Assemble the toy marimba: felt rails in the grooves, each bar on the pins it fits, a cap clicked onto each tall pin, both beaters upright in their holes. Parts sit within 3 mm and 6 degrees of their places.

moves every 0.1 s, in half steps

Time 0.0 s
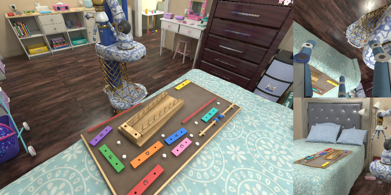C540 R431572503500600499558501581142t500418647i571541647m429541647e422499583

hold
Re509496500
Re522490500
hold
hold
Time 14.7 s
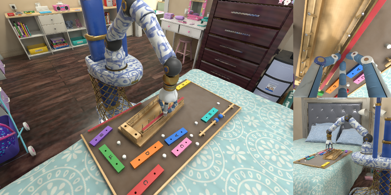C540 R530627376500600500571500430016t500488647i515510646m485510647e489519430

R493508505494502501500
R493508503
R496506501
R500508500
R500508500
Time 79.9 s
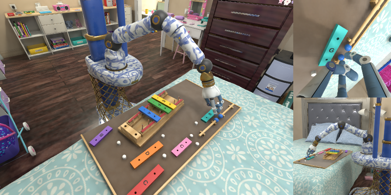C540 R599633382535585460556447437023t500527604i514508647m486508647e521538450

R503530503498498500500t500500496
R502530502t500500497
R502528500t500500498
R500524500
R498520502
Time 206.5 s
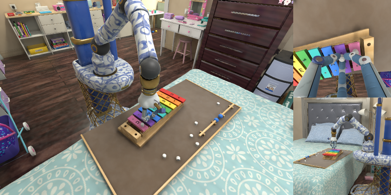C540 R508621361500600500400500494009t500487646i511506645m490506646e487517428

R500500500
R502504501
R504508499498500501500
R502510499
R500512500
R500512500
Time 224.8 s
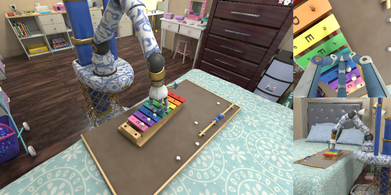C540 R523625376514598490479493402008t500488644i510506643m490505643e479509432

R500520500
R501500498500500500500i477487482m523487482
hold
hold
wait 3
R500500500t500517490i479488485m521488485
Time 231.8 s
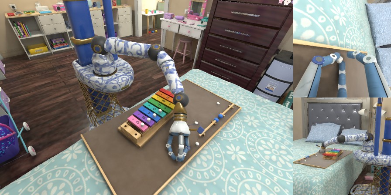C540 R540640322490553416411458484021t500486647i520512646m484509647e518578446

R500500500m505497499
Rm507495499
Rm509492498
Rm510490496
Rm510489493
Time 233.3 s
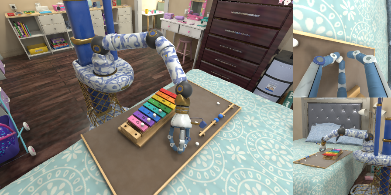C540 R541635329492572432410465474019t500484649i520512646m487507647e514556439

R504494530552500493500
R505496528552500493500
R505496526552500493500
R505496528552500493500
R505496528550500493500
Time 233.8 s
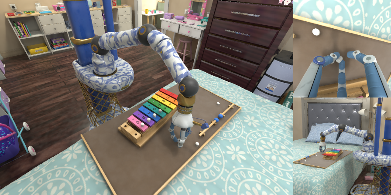C540 R542635338496595469408484463020t500484649i520512646m487507647e505548422

R504498530550500493500
R504502532545500493500
R501508527535500495500
R501512519521500497500
R499510510511500499500
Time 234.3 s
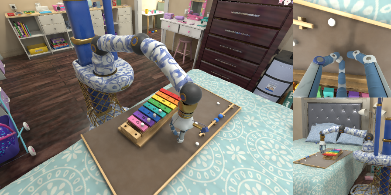C540 R543636347501600505408503460020t500484649i520512646m487507647e498555409

hold
R499500502502500499500
hold
hold
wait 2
R500502500
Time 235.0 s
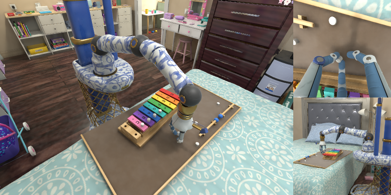C540 R543637347501600507408504461020t500484649i520512646m487507647e498556408

R500508500
R500510500498502501500
R499510498
R499510498
R498512499
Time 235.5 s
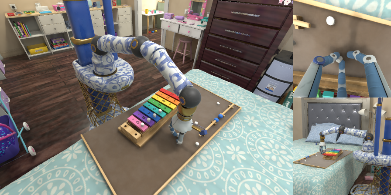C540 R543639347501600506408503461020t500484649i520512646m487507647e498557408

R500510500
R500506500
R500504500
hold
R500504500
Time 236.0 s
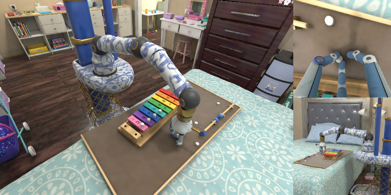C540 R543641347501600506408503461019t500484649i520512646m487507647e498558408

R500500500
Rm499501500
Rm499502499
Rm499502499
Rm502500498
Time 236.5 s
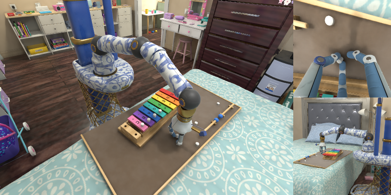C540 R543641347501600506408503461020t500487648i520512646m484511647e498558408

Rm504496497
Rt500502499m503496498
Rt500501500m500499500
Rt500499500i501500500m499500501
Rt500498500i502501500m498501501
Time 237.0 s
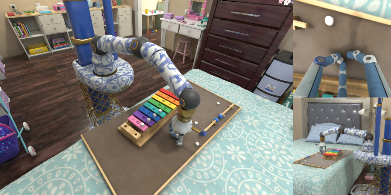C540 R543641347501600506408503461020t500487648i520512646m485511647e498558408

Rt500498500m498501500
Rt500497500i503502500m497501500
Rt500492499i506503500m494503499
Rt500489499i507504500m494502500
Rm497501500
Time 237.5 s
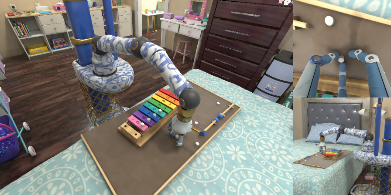C540 R543641347501600506408503461034t500479647i525514646m479514647e498558408

Ri505503500m499499500
Rt500499500
Ri503502501
hold
R500498500i502501501
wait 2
Rt500502500
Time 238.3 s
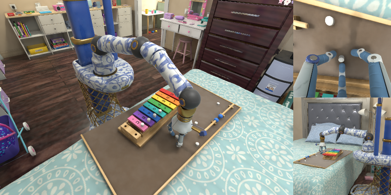C540 R543640347501600506408503461041t500475647i530517647m478513647e498557408

R497502503496502501500t500503500i495497500m503498500
R496502507491502502500i490494500
R497504510489500501500t500507498i491496498m508495497
R496504507489500501500t500515493i482490492m519489490
Rt500499500i496498500m499501500
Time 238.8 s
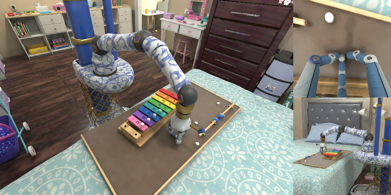C540 R542641348500600499408499462013t500486643i516509643m490506642e501552414

Ri500500502
Rt500490504i504503504m489507505
Rt500496501m495503502
hold
Ri501500500
Rt500502500i498498500m502499500
Rt500508500i496497500m507496500
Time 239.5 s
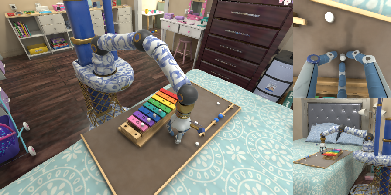C540 R542641348500600499408499462029t500477646i519511647m480512646e501552414

Rt500510500m509495500
Rt500505500i495497500m504497500
Rt500504500i495498500m504497500
Rt500501500i499500500m501499500
Rt500509496i489494494m511494494
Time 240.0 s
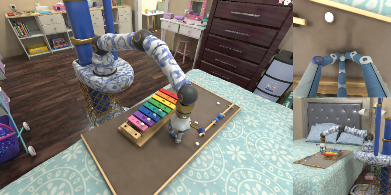C540 R542641348500600498408499462014t500486647i514508647m487507647e501552414

Rt500517490i480488486m520489486
Rt500518490i478487485m522488485
Rt500516491i480488486m519489487
Rt500511494i485491491m514492492
Ri485490491
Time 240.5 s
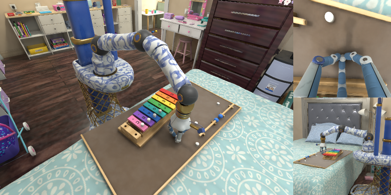C540 R542641348500600499408499462009t500488645i513508645m490505645e501552414

Rt500512494
hold
hold
R499482502
R499462504
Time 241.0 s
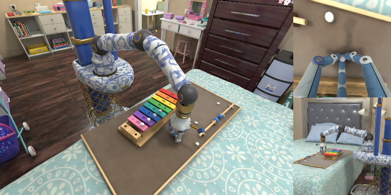C540 R542641348500600499408499462010t500488646i513507646m490506645e501551414

R497438510
R492422521500502500500
R485418550500504500500
R475430578502506501500t500515492i482488488m517491489
R469456599502506501500t500516491i480487487m519490488
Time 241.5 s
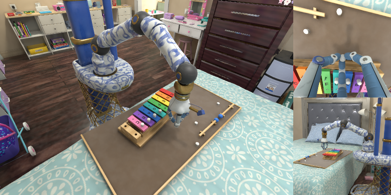C540 R539622358501600498407500464010t500488646i513507646m490506645e499533425

R465480607501506502500t500517490i479486486m520489487
R466494603503506503500
R472500590
R479508565i479487486m519490487
R487514540
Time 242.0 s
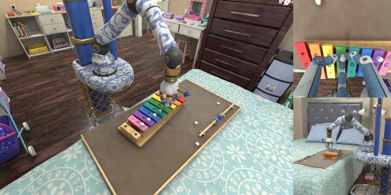C540 R532620382501600499405500468009t500488645i513507645m490505645e494517442

R493512517t500514492i482489488m516491490
R498504506t500511494i485490491m512493493
hold
R500500500500502500500t500512494m513493492
hold
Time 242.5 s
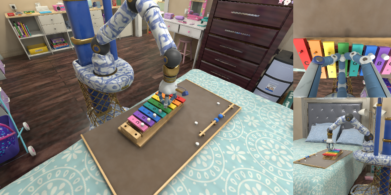C540 R531621384500600500405500469009t500488646i513507646m490505645e494517443

hold
hold
R501504498
R499508498500498500500
R499510498
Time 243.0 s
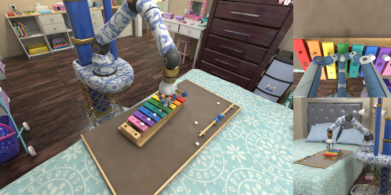C540 R531622384500600500405500468010t500488646i513507646m490505645e494517443

R500510500i486491491m512493493
R500512500
R498512499
R498512499
R500510500
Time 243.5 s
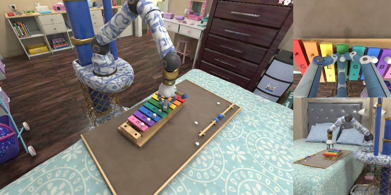C540 R531625383500600500405500468009t500488646i513507645m490505645e495518442

R500512500t500513493i485490491m513493492
R500516500t500515491i482489489m516491490
Rt501517490i479487487m519490488
R500514500499500502500t501519488i476485483m523488484
Ri474486481m525486481
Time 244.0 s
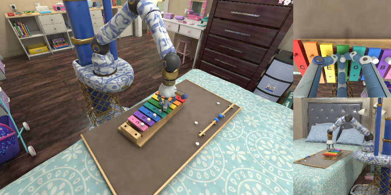C540 R531626384500600499405500468008t500489644i513507645m490505645e495518442

Rt500519488
Rt500520488i473485480m526486480
Rt500521487i472484479m527485478
R498512499t500518489i475486483m524487482
R498502499t500508496i489493494m511494494
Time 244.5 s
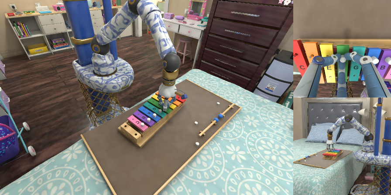C540 R531626384500600499405500468008t500489644i512507645m490505644e495519442

R498492499t500499500i500500501m500501500
R500490500t500499500i501500500m499501500
R500492500t500499499i501501499m499501499
R500490500t500499499i501501499m499501499
R500488500t500497499i503502499m497502499
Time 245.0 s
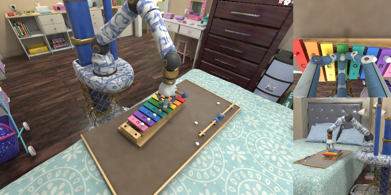C540 R531624383500600499405499468015t500485645i515509645m488506645e494518442

R500484500t500493501i505503501m493505501
R500478500
R509476496500498500500t500495502m495503502
R523480492500496500500t500497501
R550488482500484500500m499501501
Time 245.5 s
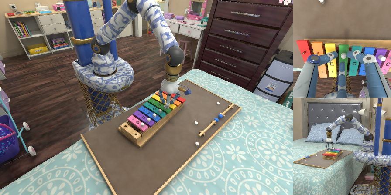C540 R533619383500600499406499467028t500478646i519511646m481511646e494517443

R576494473500468500500
R594500465499452498500
R603504461499440498500
R608512460499434498500
R608526460497432497500
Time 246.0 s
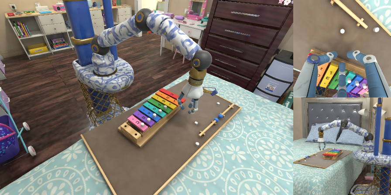C540 R560620373500600498433498425029t500477646i520512646m481511647e503534431

R587548467497438495500
R562566477497448495500
R537566487499464498500
R516552494499480498500
R505530497
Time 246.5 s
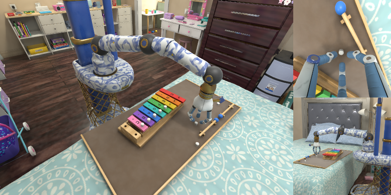C540 R571634369501600497463498407029t500477646i520512646m481511647e507558421

hold
R501502498
hold
hold
R501510502500498500500
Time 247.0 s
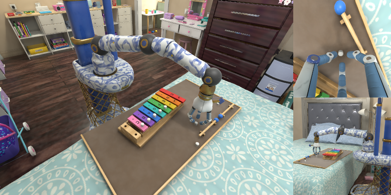C540 R572635369502600497463498407029t500477646i520512646m481511647e507558421

R501522504
R501528504499498498500
R499528502
R500518500
hold
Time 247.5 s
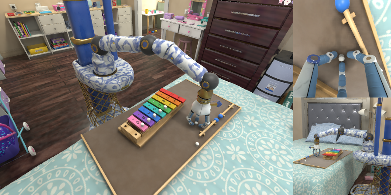C540 R572641369503600496464498407029t500477646i520512646m481511646e508559422

hold
Rt500501500m501499500
Rt500507500i495497500m506497500
Rt500508500i493496500m507496500
Rt500505498i493496497m507496497
Rt500513493i482489490m518489489
Rt500522487i474484481m527484480
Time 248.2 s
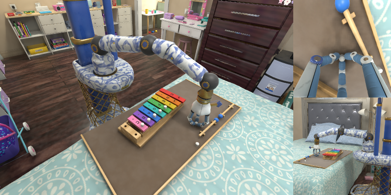C540 R572641369503600496464498407012t500485645i512507644m489507644e508559422

R500500500t500520489i477487484m524486483
Rt500520489m523487484
Ri477487484
Rt500520488i476486483m524486483
R500498500m524486482
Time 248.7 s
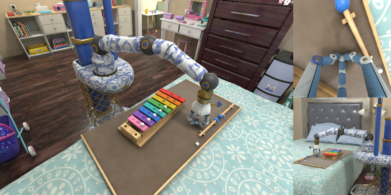C540 R572641369503600496464498407009t500487644i511507644m490506644e508559422

R500486500t500521488i475485482m525485482
R498468501i475485481m525485481
R492442508501496502500t500522487i474485480m526485480
R486422515501492502500
R468418535501490502500e488406544
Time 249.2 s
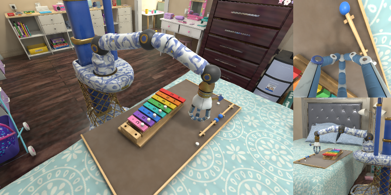C540 R570630371503600497466498406009t500487645i511506644m490506644e507551424

R447426558503488503500
R430450577503486503500
R421476587503486503500
R422492585503488505500
R430498575503490505500
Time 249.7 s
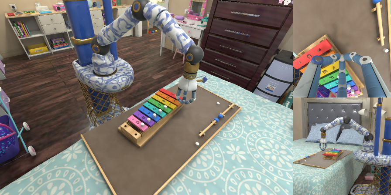C540 R553619390502600499477499403009t500487645i511506644m490506644e498522440

R448506555503492503500
R466514534
R483512516
hold
R499500502501500502500
